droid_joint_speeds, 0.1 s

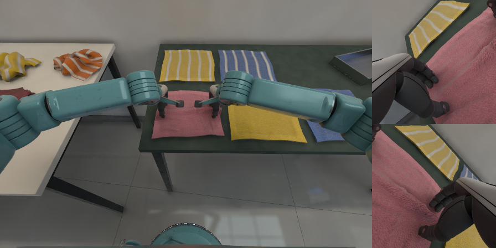R joints 80 31 -83 105 35 -80 76, 568 -101 19, 0 0 -100, 100 -1 0, 42, tips 15 18 125, 21 75 125, 4 75 125. L joints 80 28 -83 103 34 -81 76, 568 84 19, 0 0 -100, -100 0 0, 42, tips 15 -18 124, 21 -75 125, 4 -75 125. Torso joints 206. Base. Head 0 55. Camera 185 0 468, 57 0 -82, 0 -100 0

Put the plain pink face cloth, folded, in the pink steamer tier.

[-0.03, -0.01, -0.01, -0.04, -0.03, 0.04, 0.00, 0.56, 0.000, 0.000, 0.000, 0.000, 0.000, 0.000, 0.000, 0.000, 0.000, -0.01, -0.01, 0.00, -0.02, -0.01, 0.02, 0.00, 0.56, 0.000, 0.000, 0.000, 0.000, 0.000, 0.000, 0.000, 0.000, 0.000, 0.000, 0.000, 0.000, 0.00, 0.00, 0.00]
